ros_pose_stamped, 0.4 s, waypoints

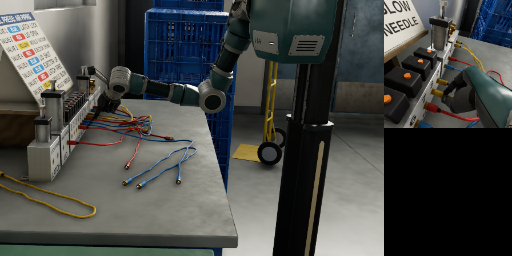R 499 -481 57, 42 -21 -88, -35 -94 6, 0, tips 15 39 124, 16 55 126, 6 44 69, -10 40 61, -21 40 55. Base. Camera 775 1119 492, -37 -89 -28, -93 37 5
pose: {position: {x: 0.4986, y: -0.4810, z: 0.0569}, orientation: {x: 0.956, y: -0.166, z: 0.233, w: 0.070}}
gripper: {position: 0.0000}
thumb: {thumb_x: 0.0148, thumb_y: 0.0392, thumb_z: 0.1237}
index: {index_x: 0.0160, index_y: 0.0551, index_z: 0.1261}
middle: {middle_x: 0.0064, middle_y: 0.0438, middle_z: 0.0688}
ring: {ring_x: -0.0097, ring_y: 0.0398, ring_z: 0.0609}
little: {little_x: -0.0207, little_y: 0.0397, little_z: 0.0551}
base: {forward: 0.0000, left: 0.0000, turn_left: 0.000}

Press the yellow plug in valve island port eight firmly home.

pose: {position: {x: 0.5093, y: -0.4832, z: 0.0621}, orientation: {x: 0.955, y: -0.164, z: 0.235, w: 0.070}}
thumb: {thumb_x: 0.0223, thumb_y: 0.0848, thumb_z: 0.0926}
index: {index_x: 0.0280, index_y: 0.0054, index_z: 0.0882}
middle: {middle_x: 0.0065, middle_y: 0.0438, middle_z: 0.0640}
ring: {ring_x: -0.0097, ring_y: 0.0407, ring_z: 0.0573}
little: {little_x: -0.0210, little_y: 0.0401, little_z: 0.0525}
base: {forward: -0.0001, left: 0.0000, turn_left: 0.000}
